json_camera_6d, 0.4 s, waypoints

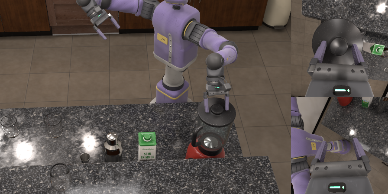R -150 -281 1932, 63 76 15, -72 65 -26, 68. L 270 41 1696, 7 98 21, -99 10 -11, 67. Camera 2544, 2 -70 -72
{"right": {"position": [-0.150, -0.281, 1.932], "rotation": [0.294, -0.052, -0.954, -0.716, 0.649, -0.256], "gripper": 0.068}, "left": {"position": [0.270, 0.041, 1.696], "rotation": [0.131, 0.199, -0.971, -0.989, 0.098, -0.114], "gripper": 0.067}}

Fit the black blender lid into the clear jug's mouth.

{"right": {"position": [-0.149, -0.281, 1.931], "rotation": [0.295, -0.054, -0.954, -0.716, 0.649, -0.258], "gripper": 0.068}, "left": {"position": [0.266, 0.003, 1.694], "rotation": [0.131, 0.200, -0.971, -0.989, 0.098, -0.113], "gripper": 0.068}}
